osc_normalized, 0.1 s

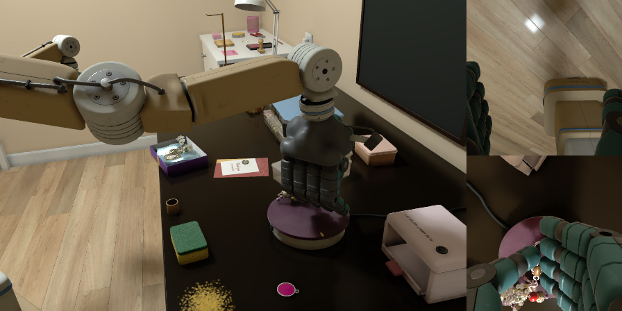R 487 -785 842, 8 -8 -99, -99 14 -9, 0, tips 0 -19 177, 43 5 182, 14 5 182, -14 5 182, -43 5 182. L 644 242 772, -11 0 -99, 0 -100 0, 156, tips 0 97 180, 43 -93 183, 14 -93 183, -14 -93 183, -43 -93 183. Camera -147 -1031 1282, 72 52 -45, 56 -83 -6

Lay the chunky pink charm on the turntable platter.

[-0.022, -0.010, -0.022, -0.001, -0.011, -0.070, 1.00, 0.000, 0.000, 0.000, 0.000, 0.000, 0.000, 0.000, 0.000, 0.000, 0.000, 0.000, 0.000, 0.000, 0.000, 0.000, 0.000, 0.000, 0.000, 0.000, 0.000, 0.000, -1.00, 0.000, 0.000, 0.000, 0.000, 0.000, 0.000, 0.000, 0.000, 0.000, 0.000, 0.000, 0.000, 0.000, 0.000, 0.000]
